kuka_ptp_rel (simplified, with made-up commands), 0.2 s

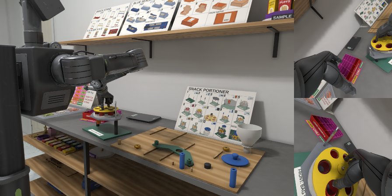R joints 99 12 -111 103 55 -67 89, 505 56 149, 0 -5 -100, 97 24 -1, 41, tips 13 5 105, 13 80 106, 5 37 52, -9 36 47, -19 35 42. L joints 121 76 -104 108 96 -66 11, 503 323 331, 0 0 -100, -92 39 0, 54, tips 13 6 104, 12 -85 105, 5 -36 62, -8 -34 55, -18 -32 50. Torso joints 752. Base. Camera -448 -795 420, 85 50 -16, 51 -86 1

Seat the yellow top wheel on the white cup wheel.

R: PTP_REL {A1 0.09, A2 0.05, A3 0.07, A4 0.05, A5 0.12, A6 -0.05, A7 -0.08}
R: GRIP(42.2)
R: SET_thumb({thumb_x 0.5, thumb_y -5.3, thumb_z 0.0})
R: SET_index({index_x 0.1, index_y 5.1, index_z -0.6})
R: SET_little({little_x -0.3, little_y 0.0, little_z 1.1})
L: GRIP(54.5)
